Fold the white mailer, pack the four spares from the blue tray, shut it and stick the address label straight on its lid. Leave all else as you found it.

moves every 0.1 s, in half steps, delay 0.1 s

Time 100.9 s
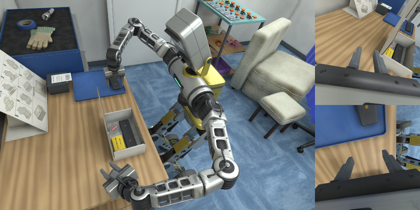C547 R455702468500600500593500537072e478639533 L467684330437544564571497571030e570653315

R475510600e548534565
R473508601e549532557
R473508601e548534550
R476518594e543536542
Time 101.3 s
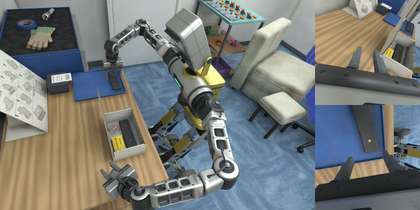C547 R450703487500600500593500537072e489646548 L467684330437544564571497571030e570653315

R479538584e538532533
R484546559
R492544527
R499532506
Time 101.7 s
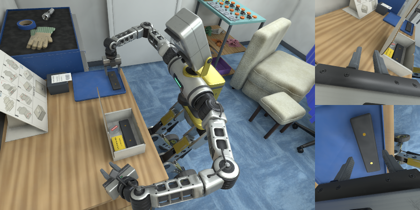C547 R445711505500600500593500537072e497653555 L467684330437544564571497571030e570653315

R500516500
hold
hold
hold
R502528498
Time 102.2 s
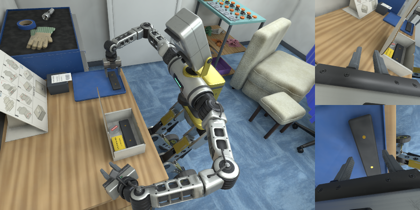C547 R445715506500600500593500537072e497654556 L467684330437544564571497571030e570653315

R504554499500500500496
R504552501
R502534500
R500516500
